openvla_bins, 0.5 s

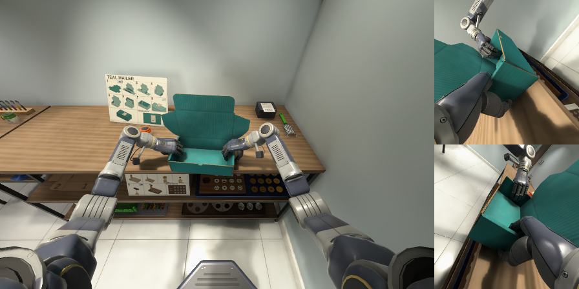R 69 74 735, -16 68 71, -97 -25 2, 24, tips 16 26 124, 22 65 126, 4 67 126, -12 74 121, -27 67 109. L -214 58 762, 19 42 89, -98 7 18, 4, tips 14 -40 122, 21 -58 124, 4 -60 124, -12 -62 121, -28 -65 109. Base. Head 0 45. Camera 596, 0 -71 -70

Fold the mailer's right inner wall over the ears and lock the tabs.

135 122 120 129 126 127 21 128 132 127 127 125 126 128 126 128 128 125 128 128 126 127 128 128 128 128 128 128 0 128 128 128 128 128 128 128 128 128 128 128 128 128 128 128 128 128 128 128 128
